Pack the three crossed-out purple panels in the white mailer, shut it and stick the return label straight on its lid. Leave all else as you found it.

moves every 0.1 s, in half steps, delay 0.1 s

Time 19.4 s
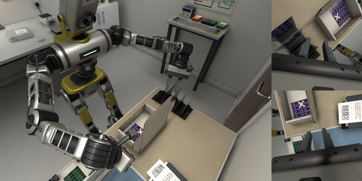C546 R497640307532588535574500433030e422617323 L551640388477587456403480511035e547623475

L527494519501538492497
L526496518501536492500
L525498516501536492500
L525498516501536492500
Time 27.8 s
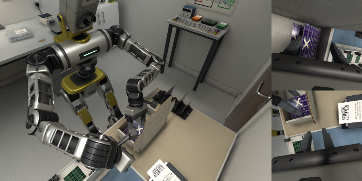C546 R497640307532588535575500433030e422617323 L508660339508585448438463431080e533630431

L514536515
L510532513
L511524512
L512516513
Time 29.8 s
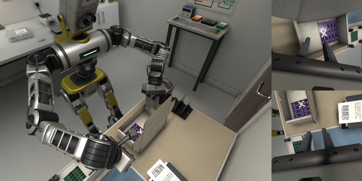C546 R497640307532588535575500433030e422617323 L526650366491585448410470467037e546625461

L543486533501536492500
L544486532501536492500
L547486532501536492500
L549486531501536492497
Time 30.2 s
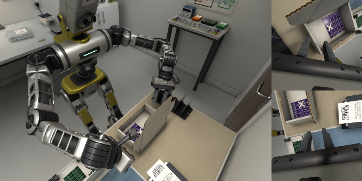C546 R497640307532588535575500433030e422617323 L535647373482586452403476492037e547622468

L552486528501536492500
L552486526501538492500
L554486524500538493500
L555486523500536493500
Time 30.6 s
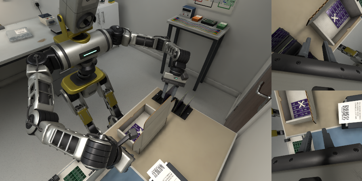C546 R497640307532588535574500433030e422617323 L546644380475587458404481519034e548619470

L558486524501536492500
L560486522501536492497
L559486521501536492500
L560488520501536492500
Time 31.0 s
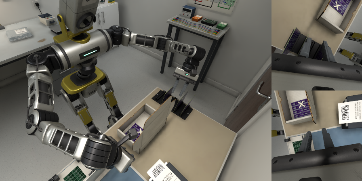C546 R497640307532588535574500433030e422617323 L559641385469589466411486544031e548616467

L560490520501536492500
L556496520501534492500
L538514514501522494500
L516530505
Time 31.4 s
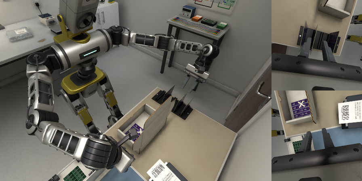C546 R497640307532588535574500433030e422617323 L571640389466591475425490565031e548611459

L503524500499502498500
hold
hold
L500500500
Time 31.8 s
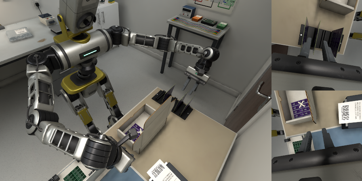C546 R497640307532588535574500433030e422617323 L572643389467591475426491567031e548612458

L500504500
L495516496
L488528491
L486540488
L486544488
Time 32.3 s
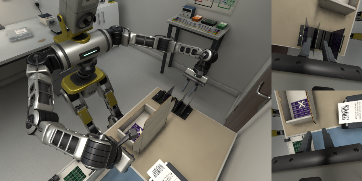C546 R497640307532588535575500433030e422617323 L571647388467591475426491566031e548614459

L486538491
L490528493
L495516496
hold
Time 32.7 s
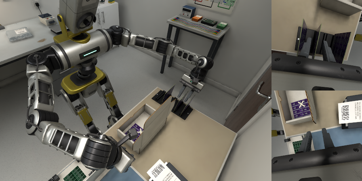C546 R497640307532588535575500433030e422617323 L568655386467591475426491566031e548618459

hold
L500498500500500500469
hold
hold
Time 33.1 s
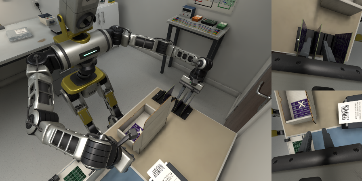C546 R497640307532588535575500433030e422617323 L568655386467591475426491566020e547618459

hold
L500496500
L502480499
L503458498
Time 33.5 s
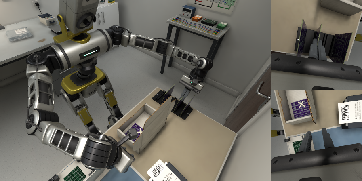C546 R497640307532588535575500433030e422617323 L568655386467591475426491566001e547618459

L499442498496500495500
L495432504492500489500
L490416510483500481500
L484406509477498477500
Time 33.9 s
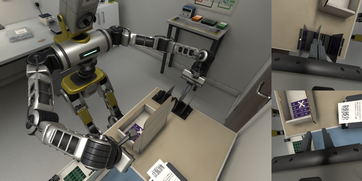C546 R497640307532588535575500433030e422617323 L567644386470591472426496567001e548614461

L462422493482488483500
L442450474488476494500
L430480461494470505500
L426500453497466512500
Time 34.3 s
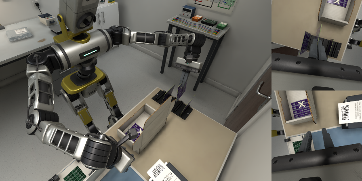C546 R497640307532588535575500433030e422617323 L560628384485590459420514559001e549610469

L426508449499464516500
L426508449499464516500
L425508451499464516500
L425508451499464516500
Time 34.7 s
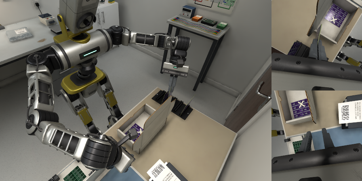C546 R497640307532588535575500433030e422617323 L544628374488588454407506536001e549612464

L431508452498464514500
L436508453498464514500e494498462
L443508458499464516500
L450506460499466516500
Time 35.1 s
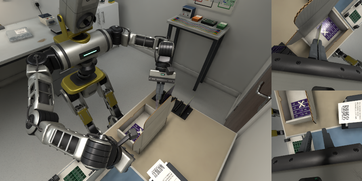C546 R497640307532588535575500433030e422617323 L529630363492586450401496510001e547613455

L457508463498466514500
L463508465498464514500
L469508469499464516500
L473508471499464516500
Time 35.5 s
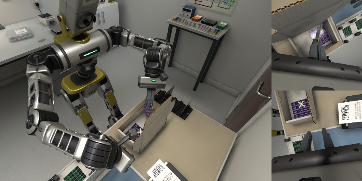C546 R497640307532588535575500433030e422617323 L519632355496585448402485484001e545613446

L478508471498464514500
L481508472498464514500
L483508475499466516500
L483508475499466516500
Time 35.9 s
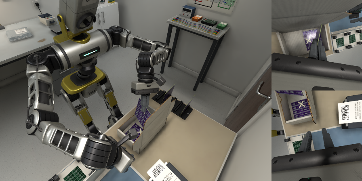C546 R497640307532588535575500433030e422617323 L514633349501585447412475459001e542614439

L483508475498464514500
L485508477498464514500
L489506478498470511500
L489504483499476508500
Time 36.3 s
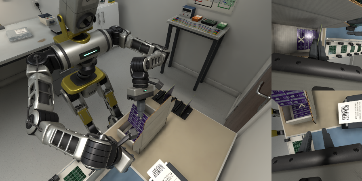C546 R497640307532588535575500433030e422617323 L510635344505585447429465438001e538615432

L493502490499486506500
hold
hold
hold
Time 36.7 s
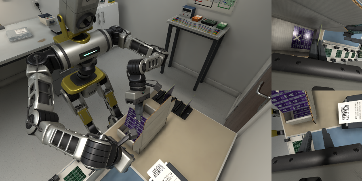C546 R497640307532588535575500433030e422617323 L509636341508585447439462431001e537615429

L498516497
L497536492
L494554489
L493564488
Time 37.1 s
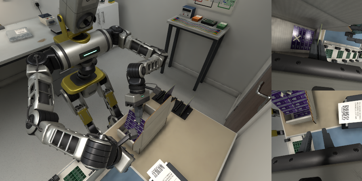C546 R497640307532588535575500433030e422617323 L508641340508585447439462431001e536617429

L494560489
L494550492
L496538495
L498528497500500500540
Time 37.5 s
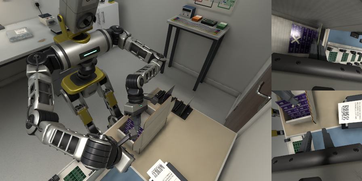C546 R497640307532588535575500433030e422617323 L507653338508585447439462431001e535624429

L499514498500500500540
L497506500500500500540
L498502501500500500540
L500500500500500500539
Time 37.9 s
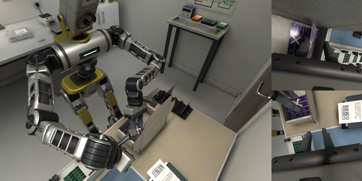C546 R497640307532588535575500433030e422617323 L507656338508585447439462431055e534626430

hold
L500502500
L505514506
L511528512
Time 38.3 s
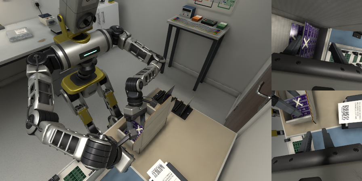C546 R497640307532588535575500433030e422617323 L507657338508585447439462431080e534626430

L514536515
L514536515
L511536514
L511532512
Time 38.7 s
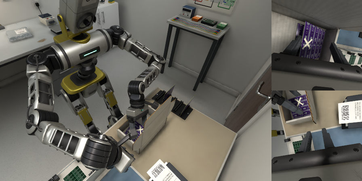C546 R497640307532588535575500433030e422617323 L510664341508585447439462431080e535629434

L512526513
L512516513
L507508510
L502502503
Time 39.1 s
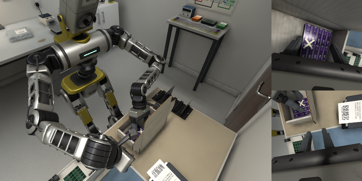C546 R497640307532588535575500433030e422617323 L512669344508585447439462431080e537632438

hold
hold
L498480511500500500486
L498458527500502500465
L507438545502506499500
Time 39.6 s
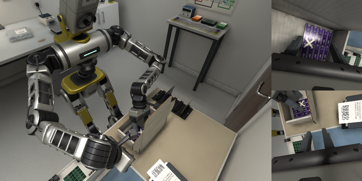C546 R497640307532588535575500433030e422617323 L512667345508585447439462431065e537632439

L520430555500514497500
L541442557500524493500
L560458555500532490496
L567470552500536490500
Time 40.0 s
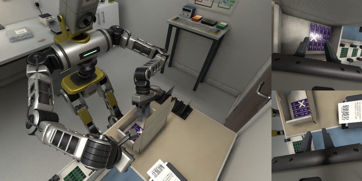C546 R497640307532588535575500433030e422617323 L516654355505584446431464437045e543625448

L569474551498538491500
L569474551498538491500
L569474551499538488496
L566476548499538488500
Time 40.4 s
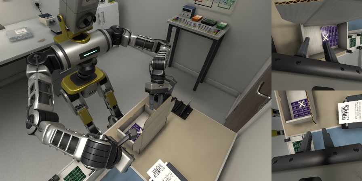C546 R497640307532588535575500433030e422617323 L531648367496584446414469459041e547621465

L563478543499536488500
L554480534500536490500
L546484528500538490500
L539488518499538488500
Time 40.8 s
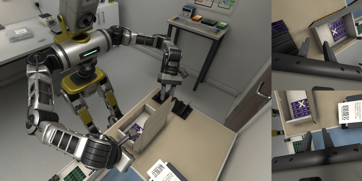C546 R497640307532588535575500433030e422617323 L544643376487584447404476485037e548618474

L534490512499538488497
L526492505499538488500
L522494499499536488500
L515496493500536490500
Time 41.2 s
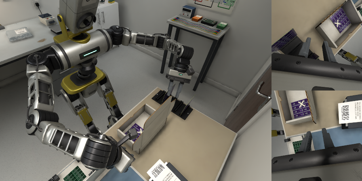C546 R497640307532588535574500433030e422617323 L552641379480585451402484513034e548617473

L512498489500536490500
L509500486499538488500
L509500486499538488497
L509500486499536488500
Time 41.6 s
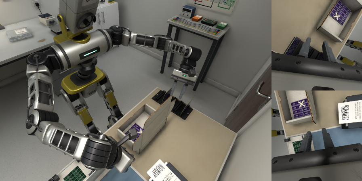C546 R497640307532588535574500433030e422617323 L555640377473586457408491539034e548616466

L509500486497534490500
L508500487498532491500
L504500489500526493500
L502500493499514496500
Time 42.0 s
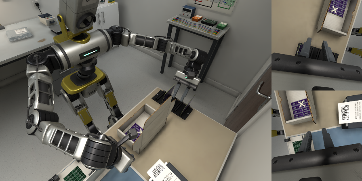C546 R497640307532588535574500433030e422617323 L557640374469588463421498562031e548614458

hold
hold
hold
R507504510 L492504493
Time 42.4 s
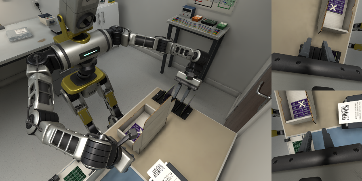C546 R497640307532588535575500433030e422617323 L557640373468588465426500567031e548613456

R515508519 L485508484
R521510524 L477510477
R522510526 L476510475
R518508524 L480510480
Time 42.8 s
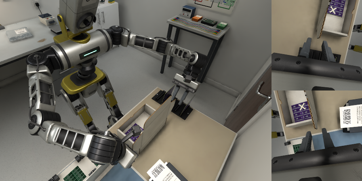C546 R501642311532588535575500433030e424618324 L553642370468588465425500567031e547614454

R513506518 L485508484
R509504508 L493504490
hold
R500500500 L500500500
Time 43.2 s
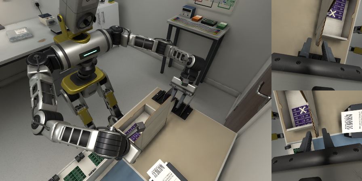C546 R503643314532588535574500433030e425619325 L551643367469588465425500567031e546615452

R500500500500498500492 L500500500500500500492
hold
R500500500500500500492 L500500500500500500492
hold
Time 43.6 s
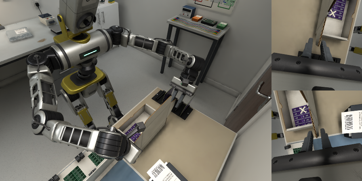C546 R503643314531588535575500434015e425619325 L551643367469588465425500567014e546615452

R500500500500500500494 L500500500500500500494
R500500500 L500500500
R500500500500500500497 L500500500500500500497
hold
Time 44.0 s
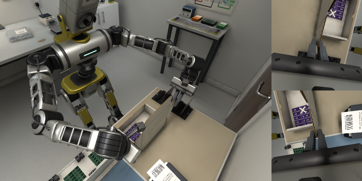C546 R503643314531588535575500434002e425619325 L551643367469588465425500567002e546615452

R500500500500500500497 L500500500500500500497
hold
R498500501500502500500 L498500501500498500500
R495500504500512500500 L495500504500486500500
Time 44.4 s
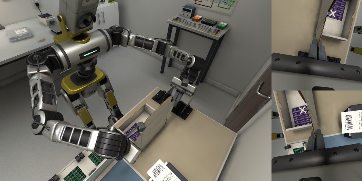C546 R503643314531588535575500434002e425619325 L551643367469588465425500566002e546615452

R493500508500524500500 L492500506500476500500
R491500512500532500500 L490500507500468500500
R491500512500536500500 L488500507500464500500
R491500512501536502500 L488500507501462502500
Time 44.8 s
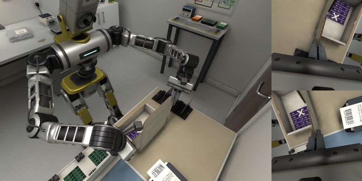C546 R502643316538588528561499421002e420622324 L549643368476588459414500551002e547616457

R492500513501538502500 L486500505501462502500
R495500514500538500500 L486500505500462500500
R495500514500538500500 L485500504500462500500
R494500515500538500500 L484500502500462500500
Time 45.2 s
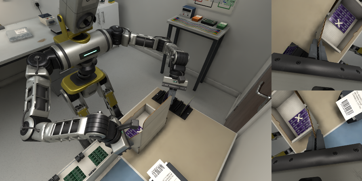C546 R500643318544588517536499407002e413626323 L546643369488588454403500525002e548617462

R495502516499538498500 L484500502499464498500e502492509
R496502518498536497500e488518504 L484500502498464497500
R498502517498536497500 L484500502498462497500
R498502517498536497500 L483502501496462498500
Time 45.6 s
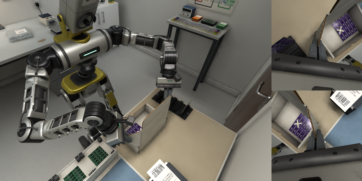C546 R499643322549587502509498400002e409629323 L543643370503587451400502497002e548616465

R498502517499536496500 L482502499496464498500
R499504518498536494500 L482502499496464498500
R501504517497536492500 L483504498495464496500
R501506517496536491500 L483504498492464496500
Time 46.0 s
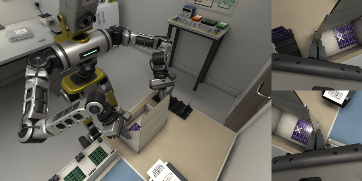C546 R499643325551585487481496402002e408632323 L539643370519585451405503470002e548616464

R501506517496536491500 L482506499491464494500
R502506519497534490500 L483506498489464496500
R501506517497534490500 L484506495489466496500
R503508518498534487500 L484506495489466496500
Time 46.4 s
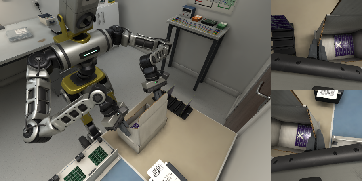C546 R499644329552580471455496411002e410635325 L535645369535581452417504445002e547618459

R503510518495532484500e512514509 L483508498485466494500
R501512517494530482500e505504504 L483512498483470491500
R499514516491526479500e497498500 L484514499482474489500e491514474
R495518514486518475500e482494493 L484516502478482484500e496500485
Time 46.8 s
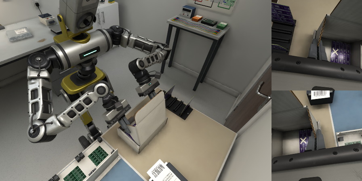C546 R499646332552572454435499424002e412637327 L532647369551572453432500426002e545621452

R492520513482510473500e473488488 L486520505477490480500e501490494
R493518510484502479500e475470481 L489516506483496481500e502488496
R497514510488498484500e491434472 L494514505489500486500e500488497
R496512505492500489500e501402469 L497510502492500489500e502492496
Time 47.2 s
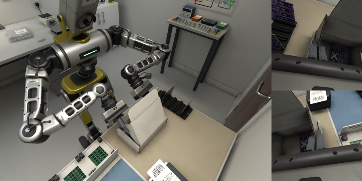C546 R498650335560555443430502428002e408634324 L529650370564556447438497422002e545621450

R496508501e505426481 L498506501e500494497
Re500470493
R497502500500500500500
hold
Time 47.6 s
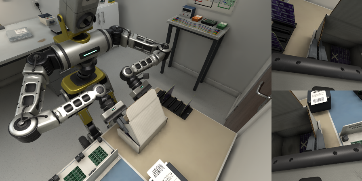C546 R497651335563551441430503428002e409620320 L529651370566551445437497422002e545619450

L500502500
R498502501501500502522
hold
R500500500
hold
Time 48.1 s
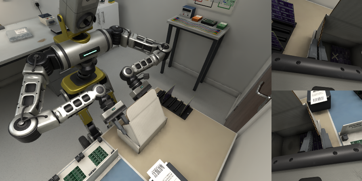C546 R497651335562552441430502428024e409620320 L529651370565552445437497422002e545619450

R498500501
R480506513508500507500
R464506525514500515504
R467484525512490519500
R481458517507476520503
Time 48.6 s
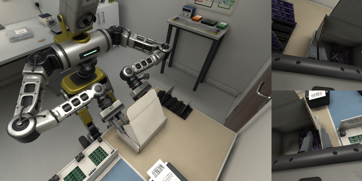C546 R493652338560558444430503428028e407620320 L529651370565553445437497422002e545619450

R492442509505468519500
R500438503503466518503e468444491
R503436500502466516500e474444495
R501434502502464516503
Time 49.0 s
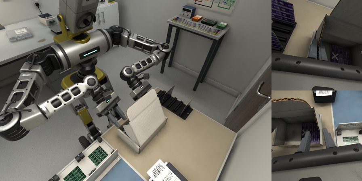C546 R490641341561568459447497415034e401610318 L529651370565553445437497422002e545619450

R502436503502464516500
R502438503502466516503
R505444504502464516500
R508450504502464516500
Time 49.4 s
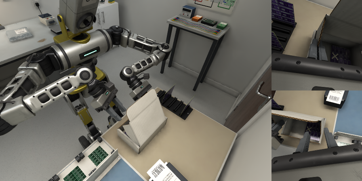C546 R491627341561576476471493405040e397601317 L529651370565553445437497422002e545619450

R511458504502464516500
R512464503502464516504
R516470501501464514500
R518478501499466516500
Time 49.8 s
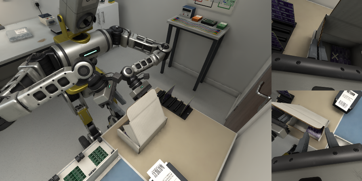C546 R493617342555583493499493400044e400596318 L529651370565553445437497422002e545619450

R522484503501466517500
R525488503502464516503
R527496502502464516500
R528502501501466514500
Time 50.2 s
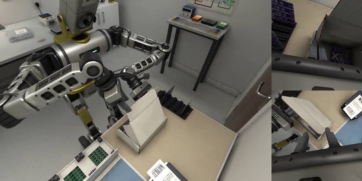C546 R498613342545589507526495404047e410593320 L529651370565553445437497422002e545619450

R531506501501466514500
R533508500502464516503
R533510500501464517500
R533510500499466516500
